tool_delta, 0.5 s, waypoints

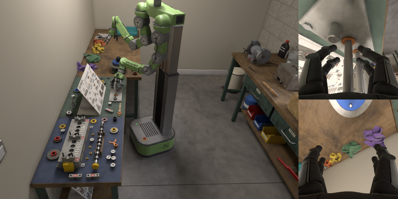R -368 910 2317, -29 93 24, -63 1 -78, 126, tips 18 -74 147, 18 74 147, -18 74 147, -18 -74 147. L -264 1165 1787, -27 80 -54, 89 -1 -46, 52, tips 19 31 147, 18 -37 147, -18 -30 147, -18 30 147. Base. Camera 2023, 3 58 81, 100 -5 0

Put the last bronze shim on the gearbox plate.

R500500500m500500500r500500500 L499501499500500500495t500500500i500505500m500500500r500500500 B500500500
